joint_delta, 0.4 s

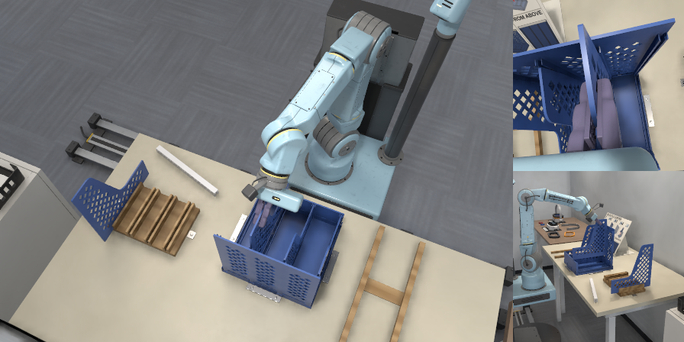R joints 35 -6 22 110 11 37 144, 515 -63 307, 71 0 -71, 0 -100 0, 3. Torso joints 323. Base. Camera 912 112 1252, -47 -21 -86, -40 92 -1

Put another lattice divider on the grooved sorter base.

R492505495544540445484497 B500500500
